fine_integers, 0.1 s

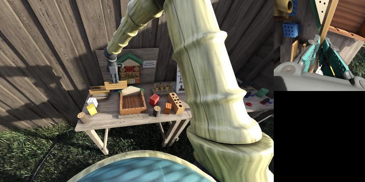R 792 -18 212, 0 2 -100, -99 15 1, 9. Base. Camera 131 -22 669, 72 -20 -67, -27 -96 0
79196,-1820,21174,-20452,23742,213,927,0,0,0

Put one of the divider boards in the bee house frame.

78191,-7086,21217,-20482,23782,199,19,8,0,-1
